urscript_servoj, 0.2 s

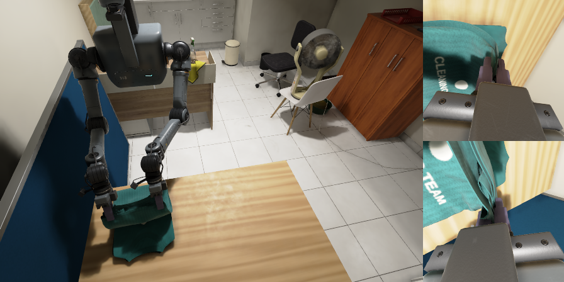R joints 34 0 -13 70 -7 -70 -74, 716 -149 945, 54 4 -84, 84 6 54, 9. L joints 36 -6 -28 66 18 -72 105, 701 65 944, 54 4 -84, 84 6 54, 10. Torso joints 493. Base. Camera 1136 218 1838, -66 12 -75, 17 98 1
servoj([0.5937, -0.0011, -0.2225, 1.2130, -0.1228, -1.2263, -1.2974]) # right
rq_move(231) # right
servoj([0.6333, -0.0998, -0.4830, 1.1437, 0.3063, -1.2562, 1.8303]) # left
rq_move(228) # left
set_torso([0.493])
set_base([0.000, 0.000, 0.0000])

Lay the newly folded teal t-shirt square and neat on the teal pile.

servoj([0.6066, -0.0044, -0.2222, 1.1815, -0.1235, -1.2193, -1.2974]) # right
rq_move(236) # right
servoj([0.6403, -0.1103, -0.4640, 1.1152, 0.2952, -1.2458, 1.8275]) # left
rq_move(236) # left
set_base([0.000, 0.000, -0.0006])
